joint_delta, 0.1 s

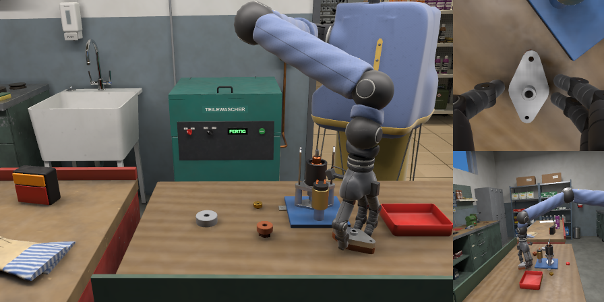R joints 102 -2 -113 79 -69 16 4, 789 200 30, 0 0 -100, -98 22 0, 71, tips 0 -47 176, 15 47 178, -15 46 178. Torso joints 673. Base. Camera 1693 437 578, -78 -53 -34, -56 83 -2

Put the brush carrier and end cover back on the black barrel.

R496500498499503496500501t500501500i500500500m500501500 B500500500
